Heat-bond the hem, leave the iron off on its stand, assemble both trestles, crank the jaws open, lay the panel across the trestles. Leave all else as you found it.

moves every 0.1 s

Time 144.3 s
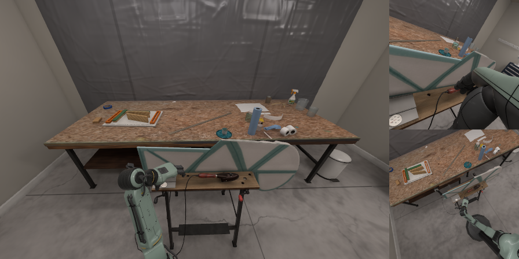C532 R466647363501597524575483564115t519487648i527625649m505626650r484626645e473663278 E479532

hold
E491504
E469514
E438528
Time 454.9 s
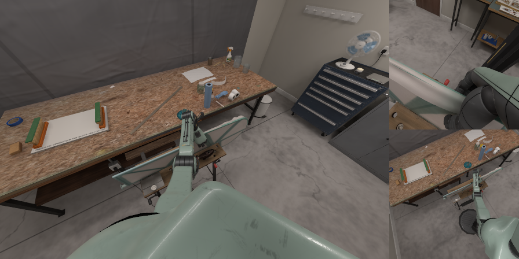C550 R512706398503590543551536422022t520535649i527576650m505577650r484575646e490636310 E440550

Rt500504500i500496500m500496500r500495500
Rt500504500i500496500m500496500r500495500
Rt499504500i500496500m500496500r500495500
Rt499505500i501500500m500495500r500500499
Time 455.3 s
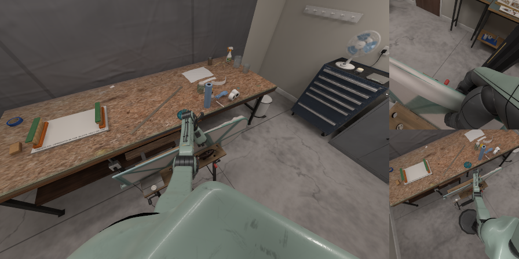C550 R512706398503590543551535421014t520539649i527572650m505572650r484570646e490636310 E440550

Rt500506498i500497499m500499499r500498499
Rt502519494i500489497m500495498r501496499
Rt503530488i499482494m500491496r501496498
Rt504534486i499480493m501489496r501495498
Ri499481492m501490496
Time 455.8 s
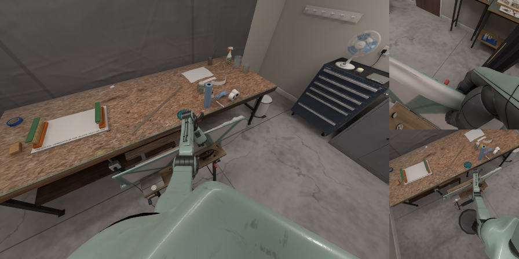C550 R512706398503590543551535421009t520542648i527570650m505571650r484570645e490636310 E440550

hold
Ri499480492m500490496
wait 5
R503501496503500502500
R505501491505500504500
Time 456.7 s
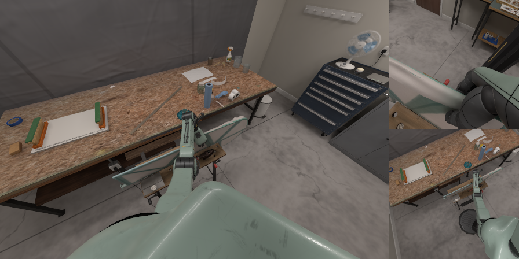C550 R513706397502589545551538422008t520542648i527570650m505570650r484569645e490637309 E440550

R507502487507500505500
R508503487508500505500
R507503487508500504500
R506503488508500504500
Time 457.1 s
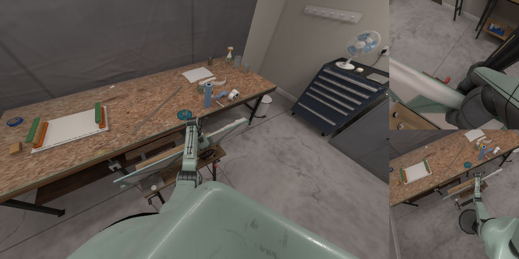C550 R515707392497584553548548427009t520543648i527570650m505571650r484570645e492647298 E440550

R506503489509499505500
R506502489509499505500
R505500490508500505500
R504497493508500504500
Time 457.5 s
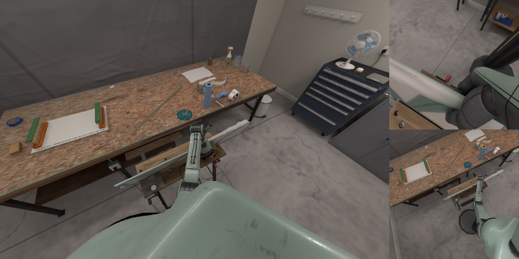C550 R518709387492579561546557432009t520543648i527571650m505571650r484570646e494653287 E440550

R503491495507500503500
R503485495505500503500
R503482495505500503500
R502484494505500502500
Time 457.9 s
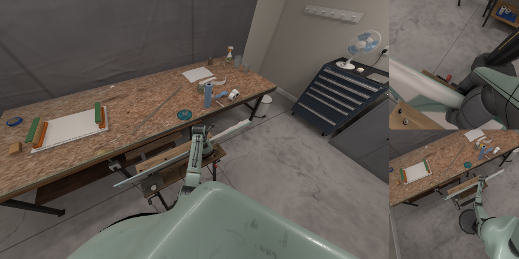C550 R519704385490576564544561434009t520544648i527571650m505572650r484571646e495655283 E440550

R502482493505500502500
R502484495
R502490498
R501495498
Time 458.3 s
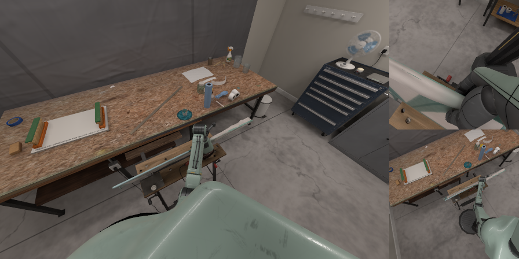C550 R519700384490575565544562435009t519544648i527572650m505572651r484571646e496656281 E440550

hold
hold
hold
hold
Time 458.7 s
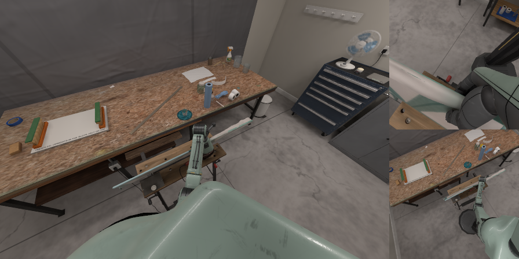C550 R519701384490575565544562435009t519544648i527572650m505572651r484571646e495656281 E440550

R500495498
hold
hold
hold
R503490494507500504500
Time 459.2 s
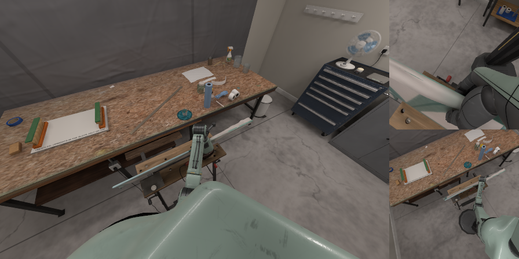C550 R519700384490575565544562435009t519544648i527572650m505572651r484571646e495656281 E440550

R506484489510500506500
R509479486512500507500
R510479484514500507500
R509480484514500508500
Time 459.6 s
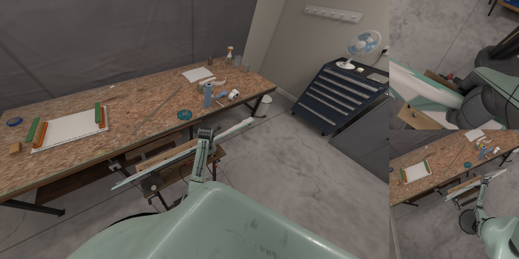C550 R523694380485565574539573444009t519544648i527572651m505573651r484572646e497660272 E440550

R508481485514500508500
R508482485515500508500
R508482484515500508500t504531486i499477491m501486494
R508483484515501508500
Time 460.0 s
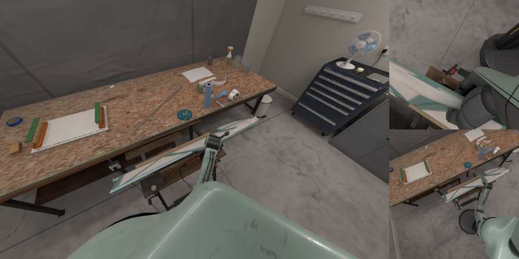C550 R526687374480551583531584456009t520545648i527573651m505574651r484573646e498663262 E440550

R507484484515501508500
R507485484515500508500
R507485485516500509500
R507485486516500509500
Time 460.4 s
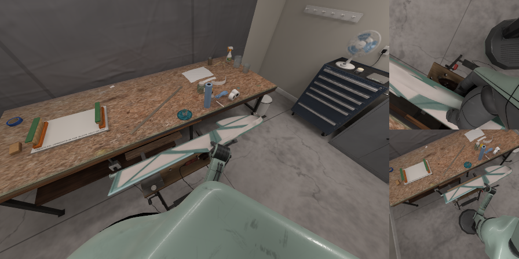C550 R529681368477536591523592469010t520546647i527574651m504575651r484574647e497665252 E440550

R508485485516500508500
R508486485516500509500
R507486485516500509500
R506486485516500509500
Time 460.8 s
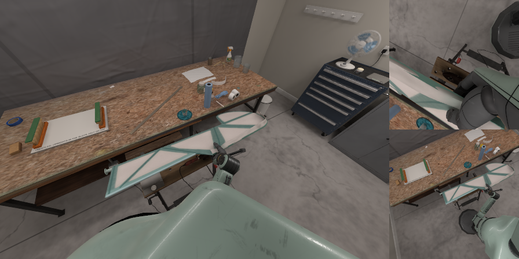C550 R533675362475519595514598484010t520546647i527575651m504576652r484574647e494666245 E440550

R506487486517500509500
R507487486517500509500
R507487486517500509500
R506487486517500509500
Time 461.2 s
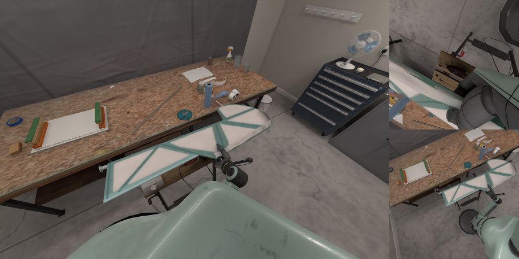C550 R536670356474501597504600500010t520547647i527576651m504576652r484575647e491666239 E440550

R506488487517500509500
R506487487517499509500
R505487487518499510500
R505487487518500510500
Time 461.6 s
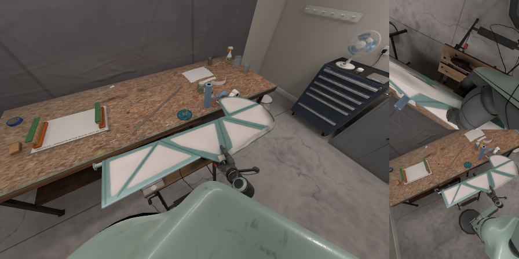C550 R539665350475483595495599516010t520547647i527576651m504577652r484575647e488666235 E440550

R505487488517500509500
R503490491515499508500
R501492494512499507500
hold
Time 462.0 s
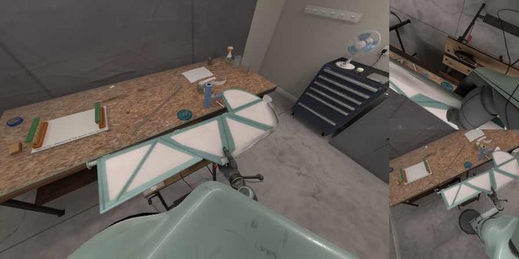C550 R542661346477470593488595527010t520547647i527576651m504577652r484575647e486666235 E440550

hold
Rr500491497
hold
hold
hold
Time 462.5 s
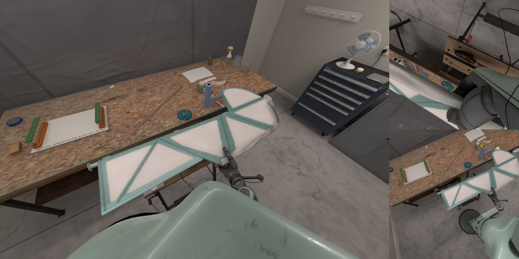C550 R542661346477470593488595528010t519547647i527576651m504577652r483576647e486666234 E440550

R498495499
hold
hold
R498496500
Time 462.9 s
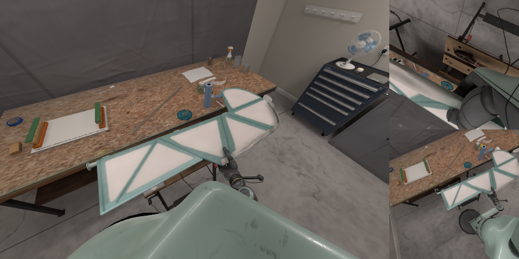C550 R541661346477470593488595528010t520547647i527576651m504577652r483576647e486666234 E440550

hold
hold
hold
hold
E505499
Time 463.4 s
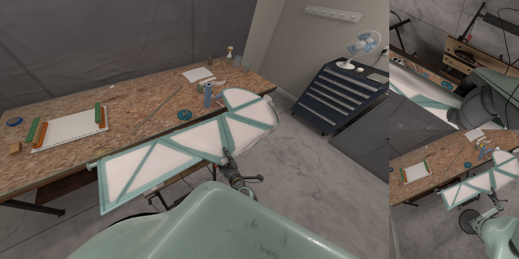C550 R541661346477470593488595528010t519547647i527576651m504577652r483576647e486666234 E440550

E525494
E556486
E590478
E616471
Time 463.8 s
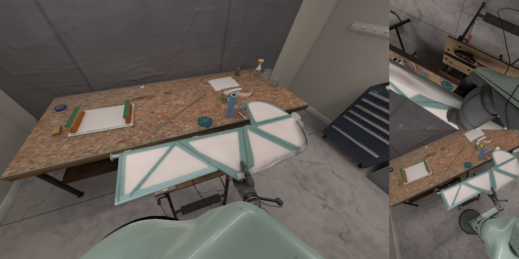C547 R569662331501470595496595530010t519547647i527576651m504577652r483576647e487668237 E455547

E629468
E628468
E611472
E581479
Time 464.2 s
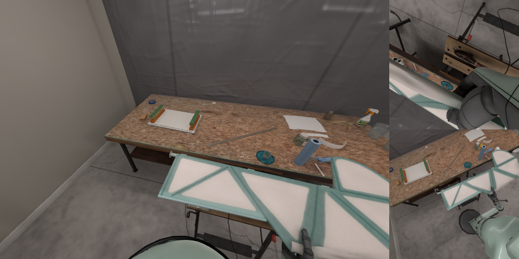C539 R611665280549470582511595528010t519547647i527576651m504577652r483576647e492670241 E486539

hold
R499496501508500497500
hold
hold
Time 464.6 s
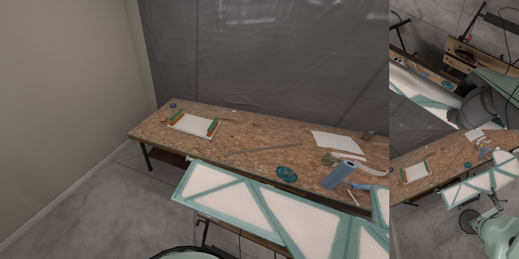C537 R616665267558470575515595527010t519547647i527576651m504577652r483576647e493671242 E492537

hold
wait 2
B498500502
B489500511
R499496500 B475500524
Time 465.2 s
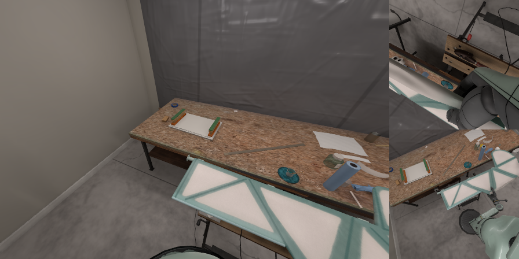C538 R616665267559470575515595526010t519547647i527576651m505577652r483576647e493671241 E492537

B463499531
R499495496 B455499537
B451499541
R500496500509498495500 B452499542
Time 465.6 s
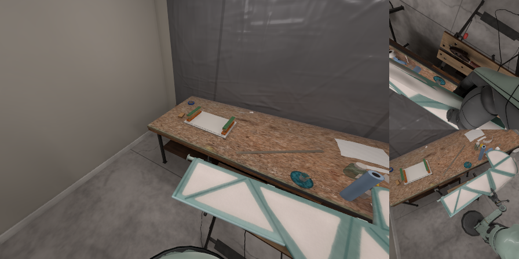C537 R616665268559470575515595527010t519547647i527576651m504577652r483576647e493671243 E492537

R500497503510498495500 B459500537
R499497504510499495500 B470501527
B484501514
R499496502508501496500 B496501505
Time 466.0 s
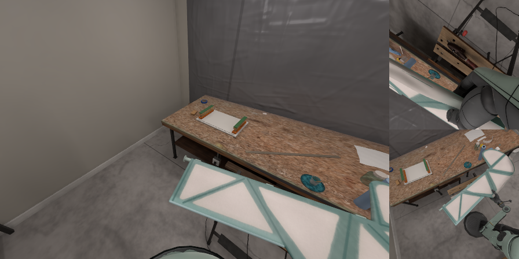C537 R615666268556465575516594531010t519547647i527576651m504577652r483576647e493671243 E492537

R500496503508502496500 B502501504
R499496504 B504501507
B505501510
B506501512
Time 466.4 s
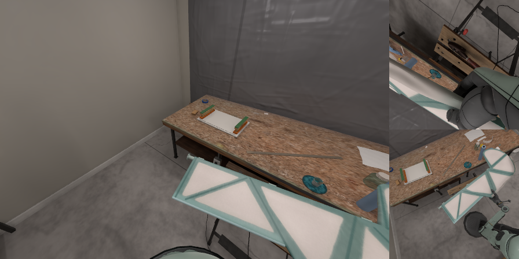C537 R616665267558465573518593531010t519547647i527576651m505577652r483576647e492671242 E492537

R499495500508499497500 B506501514
R499496502508498497500 B507501515
B509501515
B510501516
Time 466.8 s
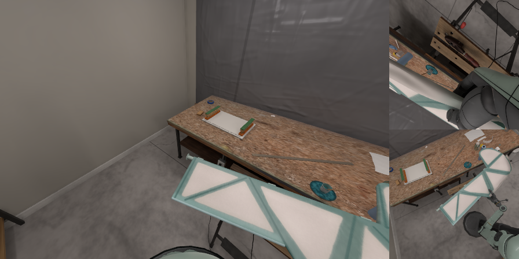C537 R616665267557464574517593532011t519547647i527576651m504577652r483576647e492671242 E492537

B510501516
B510501516
B510501516
B509501516
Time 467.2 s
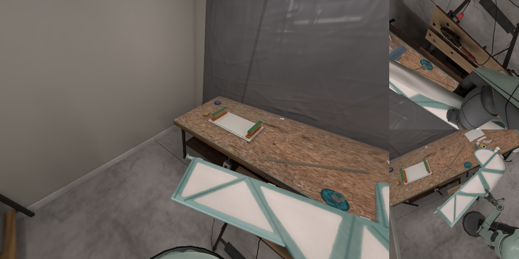C537 R616665267557464574517593532010t519547647i527576651m504577652r483576647e493671242 E492537

B509501515
B509501514
B508501512
B506501511
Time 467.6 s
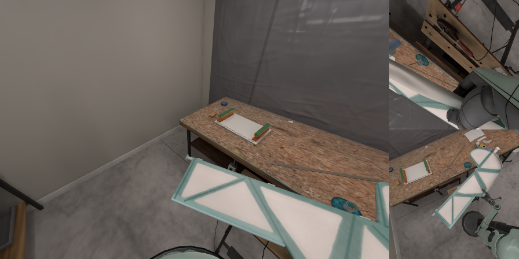C537 R616665267557464574517593532010t519547647i527576651m504577652r483576647e493671242 E492537

B505501509
B504501507
B503501504
hold
